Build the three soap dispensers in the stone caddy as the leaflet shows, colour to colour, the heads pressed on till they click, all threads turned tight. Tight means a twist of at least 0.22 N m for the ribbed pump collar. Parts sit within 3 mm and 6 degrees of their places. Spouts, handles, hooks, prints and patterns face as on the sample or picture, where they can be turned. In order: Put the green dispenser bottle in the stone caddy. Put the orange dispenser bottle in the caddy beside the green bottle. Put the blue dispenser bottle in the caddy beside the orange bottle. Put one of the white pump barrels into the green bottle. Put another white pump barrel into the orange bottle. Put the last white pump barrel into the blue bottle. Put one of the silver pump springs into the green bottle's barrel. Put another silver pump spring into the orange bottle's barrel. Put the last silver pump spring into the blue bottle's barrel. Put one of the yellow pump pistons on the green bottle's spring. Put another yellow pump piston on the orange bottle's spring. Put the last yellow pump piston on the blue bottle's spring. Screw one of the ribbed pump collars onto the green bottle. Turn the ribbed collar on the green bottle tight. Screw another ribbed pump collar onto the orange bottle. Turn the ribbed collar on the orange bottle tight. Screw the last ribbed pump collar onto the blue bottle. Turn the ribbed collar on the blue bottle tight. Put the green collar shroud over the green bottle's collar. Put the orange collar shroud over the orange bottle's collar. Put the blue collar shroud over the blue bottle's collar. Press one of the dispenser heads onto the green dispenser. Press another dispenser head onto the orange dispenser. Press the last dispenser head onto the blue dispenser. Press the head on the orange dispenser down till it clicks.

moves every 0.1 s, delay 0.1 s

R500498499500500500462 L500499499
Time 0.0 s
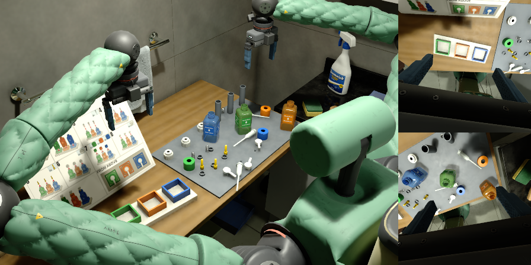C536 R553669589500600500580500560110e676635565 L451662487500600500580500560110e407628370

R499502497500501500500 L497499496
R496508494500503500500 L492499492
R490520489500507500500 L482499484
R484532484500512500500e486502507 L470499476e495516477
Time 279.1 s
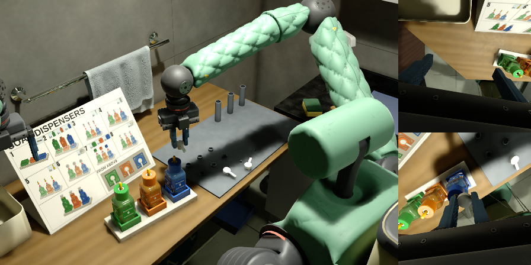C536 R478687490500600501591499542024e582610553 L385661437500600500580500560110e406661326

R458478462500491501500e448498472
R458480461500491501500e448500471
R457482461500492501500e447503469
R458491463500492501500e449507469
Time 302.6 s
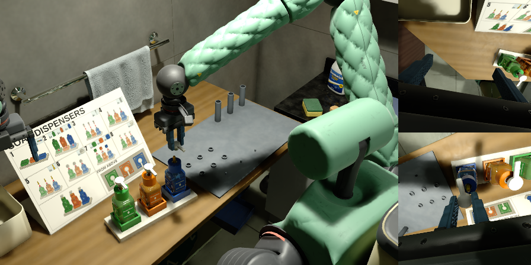C536 R479686489500600501422500437024e591576518 L385662437500600500580500560110e406661326

R500505499e488504499
Re491504501
R502499500
hold
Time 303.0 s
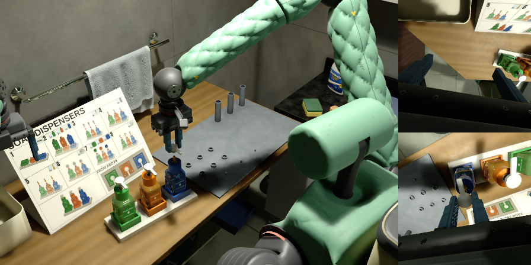C536 R479688488500600501421500439024e590577517 L385662437500600500580500560110e406661326

hold
hold
hold
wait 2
R502504499499501501500
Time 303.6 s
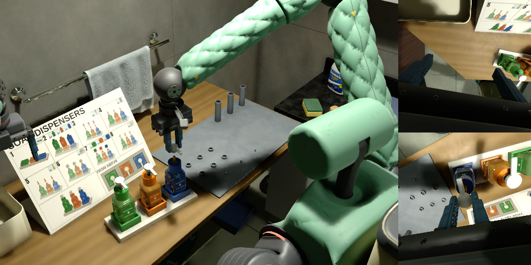C536 R479688488500600501421500439024e590577517 L385662437500600500580500560110e406661326

R503509498
R502511499
R501509500
R501508500
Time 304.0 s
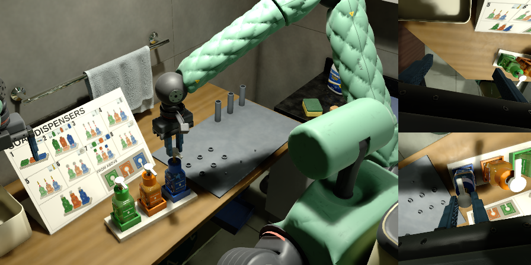C536 R479692488499600500420499440024e588578518 L385662437500600500580500560110e406661326

R502508500
R502510500
R502513500
R502514500
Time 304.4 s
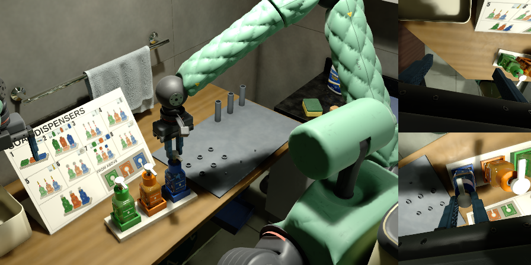C536 R479695488499600500420499440024e587578519 L385661437500600500580500560110e406661326

R502513500
R502514500
R502513500
R502509500
R502504499
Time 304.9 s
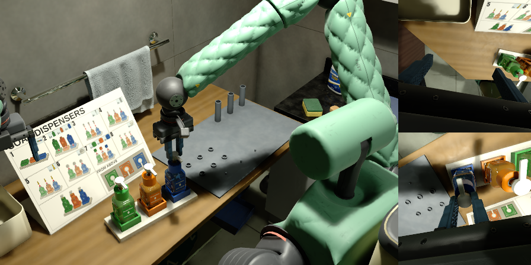C536 R479695488499600500420499440024e587578519 L385662437500600500580500560110e406661327

R502501499
R503498498
R503497498
hold
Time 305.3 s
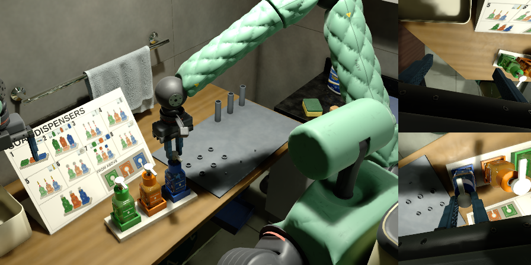C536 R479694488499600500420499440024e587578518 L385662438500600500580500560110e406661326

hold
hold
hold
R502499500500500500540
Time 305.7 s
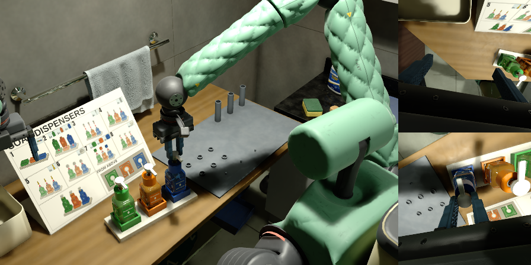C536 R479694488499600500420499440024e588578518 L385661437500600500580500560110e406661326

R502499500500500500540
R502499500500500500540
R501498500500500500540
R501498500500500500520
hold
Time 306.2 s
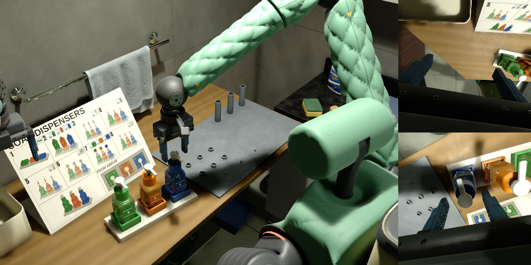C536 R479694488499600500420500440069e588578518 L385661437500600500580500560110e406661326

hold
hold
R502497500
R502493500
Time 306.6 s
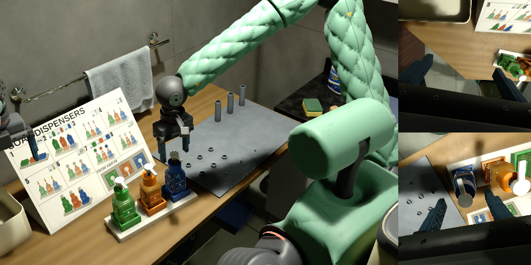C536 R479694488500600500420500440070e588578519 L385662437500600500580500560110e406661326

R502484500e499498498
R502473500e504496497
R503464502e510497499
R508461509e516498503
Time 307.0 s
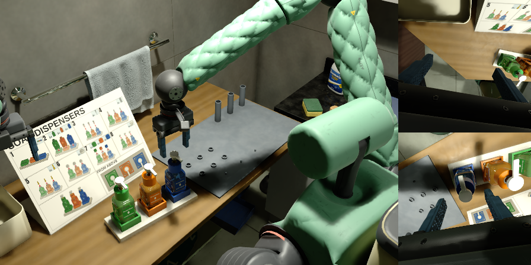C536 R480686488499600500420500440070e593576517 L385662437500600500580500560110e406661326

R513461517e520500508
R517467525e522510527
R520475528e521515533
R518484527e517512523
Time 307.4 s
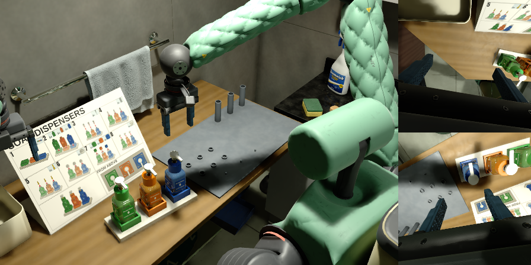C536 R485671496499600500420499440070e606578526 L385661437500600500580500561110e406661326

R514488520e511506511
R510492512
R506495505
hold
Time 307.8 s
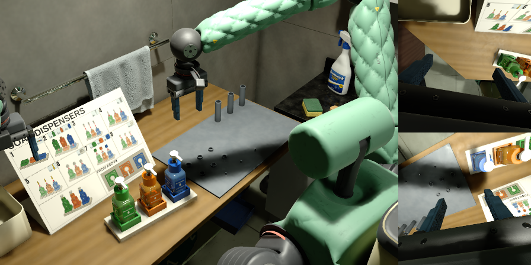C536 R490667504499600500420499440070e611579529 L385661437500600500580500561110e406661326

R502498502
hold
R502499500
hold
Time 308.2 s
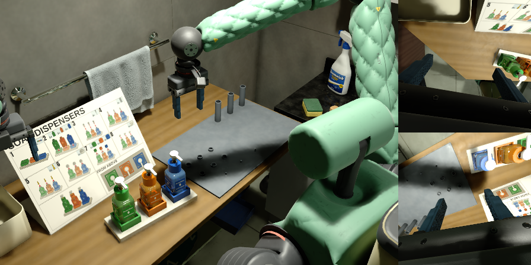C536 R490666505500600500420500440070e612579529 L385662437500600500580500560110e406661326

hold
hold
R502499499
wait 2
R498500496500500501476
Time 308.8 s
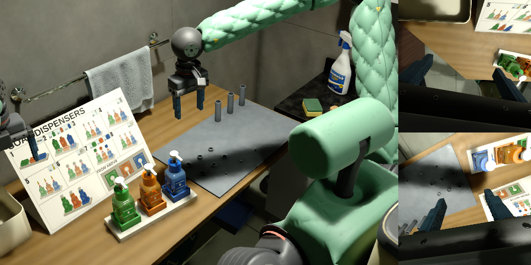C536 R490667504500600500420500440070e612579529 L385662437500600500580500560110e406661326

R493503490
R486508483501499501500
R480511477502499501500
R477513473e461498484
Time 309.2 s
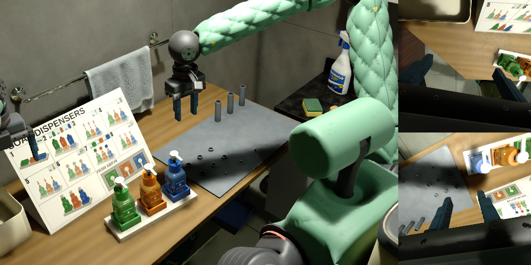C536 R486669499498600501421499439046e604578526 L385661437500600500580500561110e406661326

R476514472501500501500
R476514472501500502500
R476514472502499502500
R477513472502499502500
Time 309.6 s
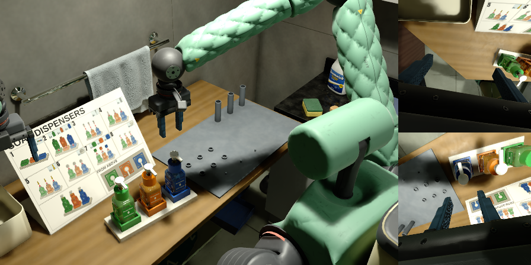C536 R474676487497600503421500439046e589577518 L385662437500600500580500560110e406661326

R477514473
R478518474501500502500
R480522477e462506482
R489525486
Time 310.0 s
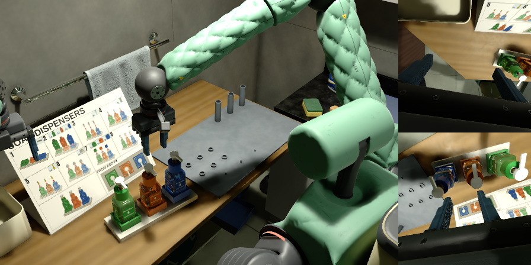C536 R464683476495600505421499438046e576578510 L385662437500600500580500560110e406661326

R497526494
R501520499500499501500
R502512501
R502504500
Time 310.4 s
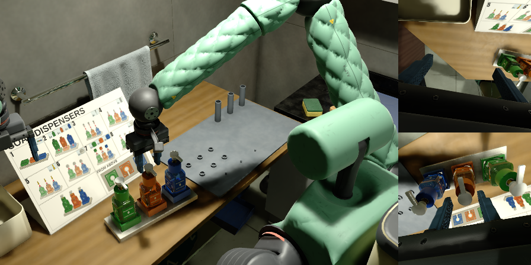C536 R462694473495600505422499438046e571580510 L385662438500600500580500560110e406661327

R501500499
hold
hold
hold
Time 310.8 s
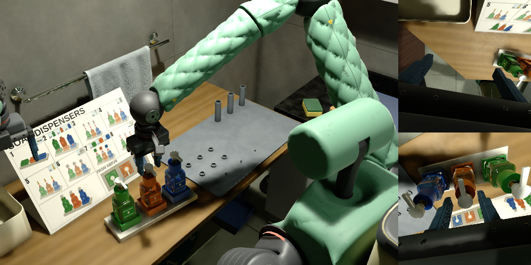C536 R462694473494600505422499438046e571580510 L385662437500600500580500561110e406661326

hold
hold
R501498501
hold
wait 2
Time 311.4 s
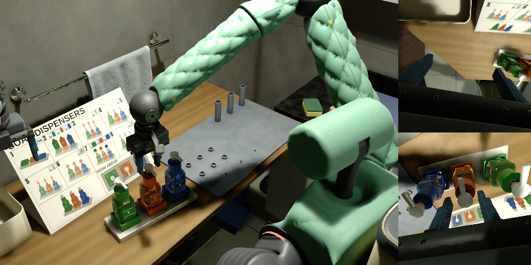C536 R461694474494600505422499438046e571580510 L385662437500600500580500560110e406661326

R502498500500500500495
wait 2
R501499499500500500495
hold
R502499500500500500495
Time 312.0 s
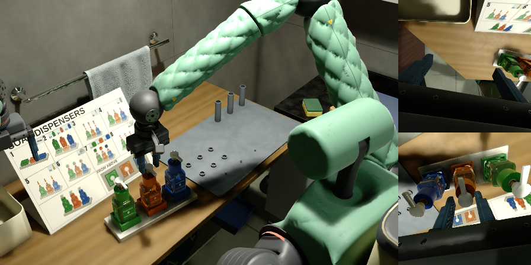C536 R461694474495600505422499438036e570580510 L385662437500600500580500560110e406661326

hold
R502498500500500500495
hold
R501499500500500501495
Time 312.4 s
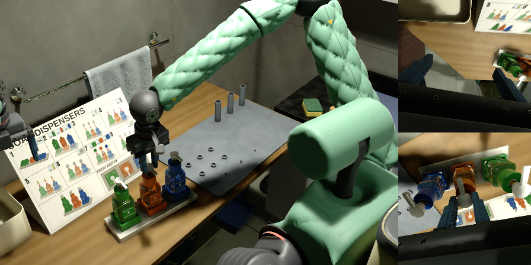C536 R462694474495600505422499438026e571580510 L385662437500600500580500560110e406661326

R501499500
hold
hold
R501499500500500500495
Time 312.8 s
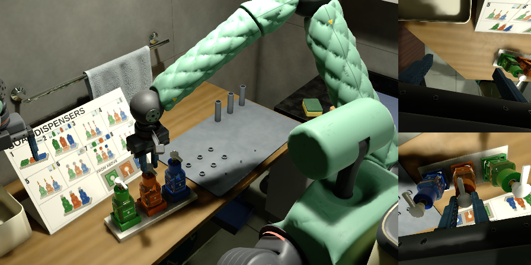C536 R462694474494600505422499438025e571580510 L385662437500600500580500560110e406661326

hold
R502499499500500500504
hold
hold
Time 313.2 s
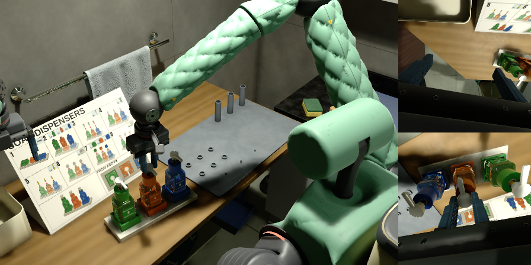C536 R462694474494600505422499438025e571580510 L385662437500600500580500560110e406661326

R501498500500500499500
R501498500498500498500
R501499501497500497500
R501499501496500497500
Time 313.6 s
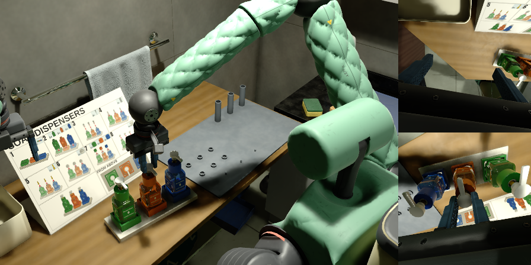C536 R461694474496600504422500438025e570582512 L385662437500600500580500560110e406661326

R501498500497500497500
hold
hold
R502499500
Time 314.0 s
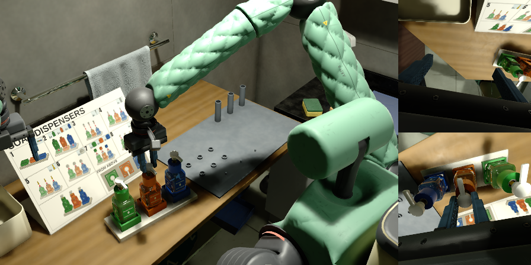C536 R461694474500600500422500438025e569583514 L385662437500600500580500560110e406661326

hold
hold
R501499500500500500540
R501498500500500500540
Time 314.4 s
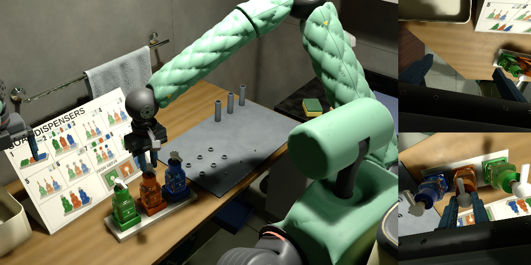C536 R461694474500600500422500438025e569583514 L385662437500600500580500560110e406661326

R502498500500500500540
R502499500500500501526
hold
hold
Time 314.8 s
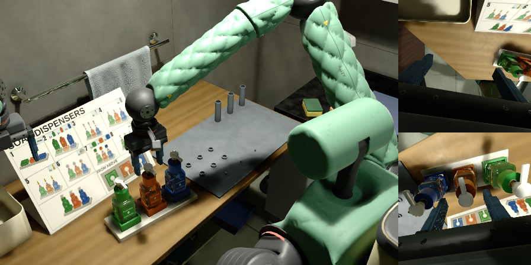C536 R461694474499600500422500438070e569583514 L385662437500600500580500560110e406661326

R501497499
R501493499
R501487500
R502476501
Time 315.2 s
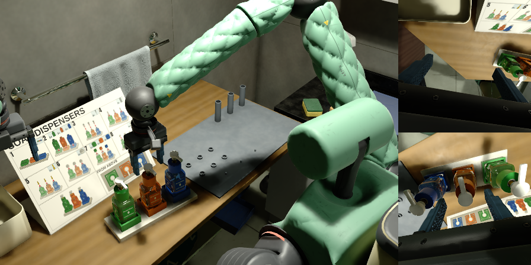C536 R461692474499600500422500438070e570583514 L385662437500600500580500560110e406661326

R504466502
R508460507
R512459513e516495504
R517465521e520496508
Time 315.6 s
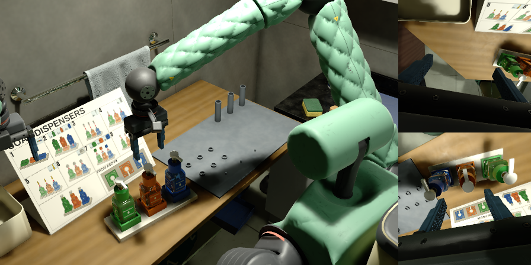C536 R464676477499600500422500438070e579579515 L385661437500600500580500560110e406661326

R521473526
R521481526
R517487521
R512492515
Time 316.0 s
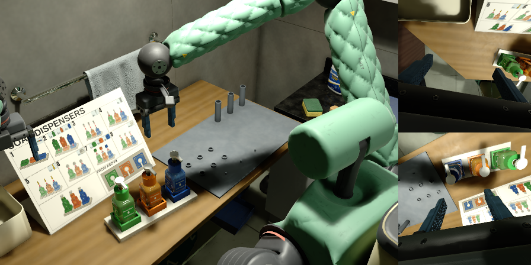C536 R472668487499600500422499438070e590578520 L385661438500600500580500560110e406661326

R508495509
R504497503
hold
R502498500
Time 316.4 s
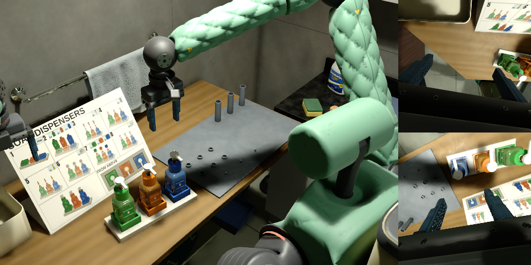C536 R473667490499600500422500438070e593578522 L385662437500600500580500561110e406661326

R502498500
hold
hold
hold
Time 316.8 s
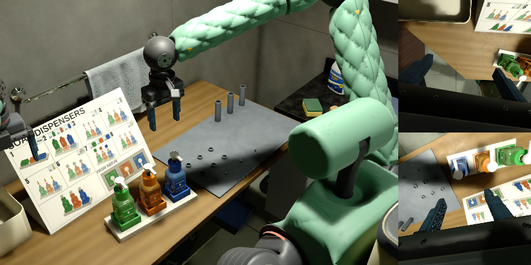C536 R473667490499600500422500438070e593578522 L385662437500600500580500560110e406661326

hold
hold
hold
hold
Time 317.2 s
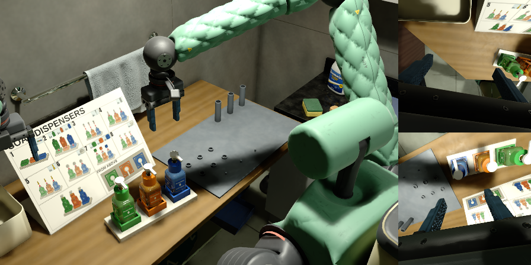C536 R473667490499600500422500438070e593578522 L385662437500600500580500560110e406661326

hold
hold
hold
hold
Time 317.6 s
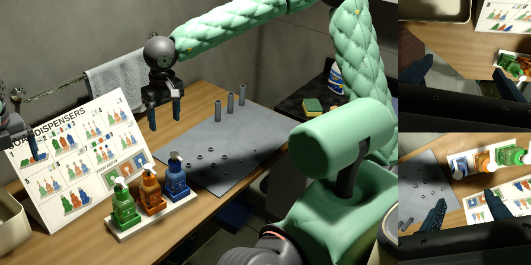C536 R473667490499600500422500438070e593578522 L385662437500600500580500560110e406661326

done
